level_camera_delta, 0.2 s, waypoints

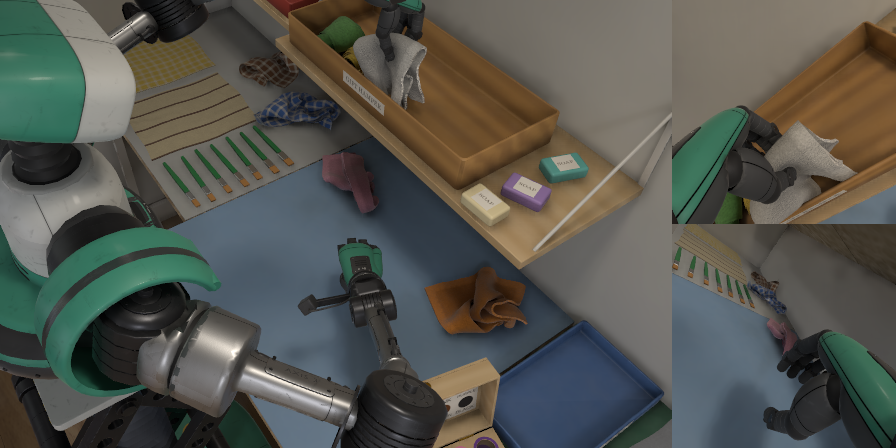R 32 982 749, -5 91 41, -10 -41 91, 44, tips 15 17 124, 21 76 126, 4 77 126, -13 77 122, -27 79 110. L 103 595 903, -2 100 -1, -83 -2 -55, 8, tips 14 -37 123, 21 -59 125, 4 -60 125, -12 -54 122, -27 -56 109. Base. Camera 1092, 1 75 67, 100 -1 0

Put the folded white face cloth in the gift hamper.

R500500500t500500500i500500500m500500500r500500500l500500500 L497511500496500506493t503483494i499510496m500505498r500500500l500500500
